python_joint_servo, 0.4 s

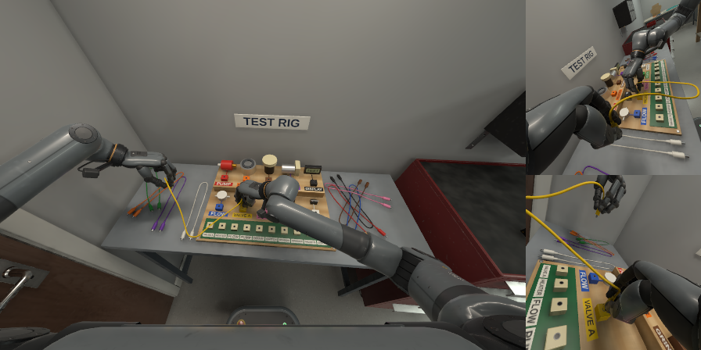R joints 26 31 -56 110 33 -45 20, 492 77 67, 2 28 -96, 63 74 23, 1, tips 17 37 123, 24 58 125, 6 51 124, -14 43 57. L joints 9 79 -8 108 116 -67 -39, 491 314 191, -12 -20 -97, -52 85 -11, 3, tips 16 -35 123, 24 -55 126, 6 -54 124, -14 -43 56. Torso joints 748. Base. Head 0 49. Camera 128 0 641, 66 0 -75, 0 -100 0
right.servo_j([0.456, 0.547, -0.969, 1.919, 0.569, -0.781, 0.352])
right.gripper.move(0.001)
right.move_thumb(0.017, 0.037, 0.123)
right.move_index(0.024, 0.058, 0.125)
right.move_middle(0.006, 0.051, 0.124)
right.move_ring(-0.014, 0.043, 0.057)
left.servo_j([0.164, 1.375, -0.133, 1.882, 2.027, -1.169, -0.686])
left.gripper.move(0.003)
left.move_thumb(0.016, -0.035, 0.123)
left.move_index(0.024, -0.055, 0.126)
left.move_middle(0.006, -0.054, 0.124)
left.move_ring(-0.014, -0.043, 0.056)
torso.move(0.748)
base.move(0.000, 0.000, 0.000)
head.move(0.000, 0.849)

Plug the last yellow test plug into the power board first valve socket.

right.servo_j([0.452, 0.543, -0.975, 1.906, 0.564, -0.772, 0.349])
right.gripper.move(0.000)
right.move_thumb(0.020, 0.058, 0.114)
right.move_index(0.023, 0.044, 0.120)
right.move_middle(0.006, 0.040, 0.118)
right.move_ring(-0.013, 0.043, 0.057)
left.servo_j([0.166, 1.373, -0.134, 1.879, 2.026, -1.171, -0.687])
left.gripper.move(0.000)
left.move_thumb(0.020, -0.051, 0.117)
left.move_index(0.023, -0.043, 0.121)
left.move_middle(0.006, -0.048, 0.121)
left.move_ring(-0.013, -0.043, 0.056)
